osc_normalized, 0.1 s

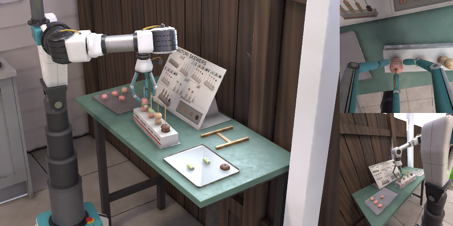R 409 -46 117, 0 0 -100, -50 -87 0, 39, tips 0 -26 199, 22 13 200, -23 13 199. Base. Camera -357 -2137 1156, 35 82 -45, 92 -40 -1

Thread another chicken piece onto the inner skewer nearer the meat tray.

[-0.004, -0.001, 0.166, 0.000, 0.000, 0.000, 0.56, 0.000, 0.000, 0.000, 0.000, 0.000, 0.000, 0.000, 0.000, 0.000, 0.000, 0.000, 0.000]
